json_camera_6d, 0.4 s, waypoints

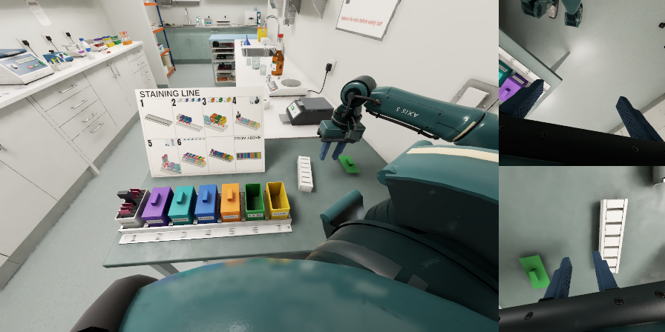R 264 -34 552, 0 71 70, -100 2 -2, 32. L -359 134 132, 0 71 70, -82 40 -40, 110. Base. Head -34 45. Camera 466, 0 -71 -70
{"right": {"position": [0.264, -0.034, 0.552], "rotation": [0.024, 0.704, -0.710, -1.000, 0.016, -0.019], "gripper": 0.032}, "left": {"position": [-0.359, 0.134, 0.132], "rotation": [0.567, 0.579, -0.586, -0.824, 0.398, -0.403], "gripper": 0.110}, "base": [0.000, 0.000, 0.000], "head": [-0.601, 0.778]}

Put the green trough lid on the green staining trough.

{"right": {"position": [0.394, -0.051, 0.619], "rotation": [0.000, 0.705, -0.709, -1.000, -0.002, -0.002], "gripper": 0.032}, "left": {"position": [-0.359, 0.134, 0.133], "rotation": [0.567, 0.579, -0.586, -0.824, 0.398, -0.404], "gripper": 0.110}, "base": [0.000, 0.000, 0.000], "head": [-0.600, 0.778]}
